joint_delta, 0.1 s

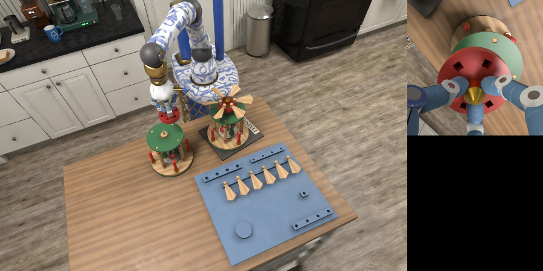R joints 24 24 -18 69 7 89 22, 457 -286 321, 0 1 -100, 47 -88 -1, 16, tips 0 -16 146, 14 8 147, -14 8 146. Torso joints 571. Base. Camera 1165 -352 1033, -59 16 -79, 36 93 -8

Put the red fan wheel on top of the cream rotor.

R531533489512515453497485t501512494i488490492m511492494 B500500500
